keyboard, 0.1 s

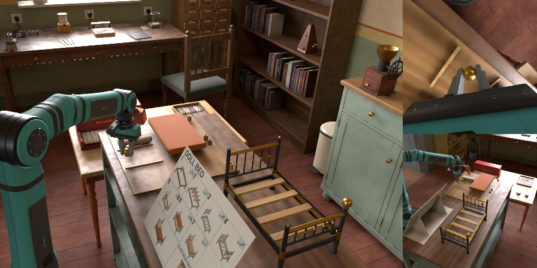R -269 832 1304, 0 100 0, -97 0 25, 26. Base. Camera 889, 2 49 87, 100 -3 0

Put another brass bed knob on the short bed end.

> d5 r22 s4 i1 q1 x25
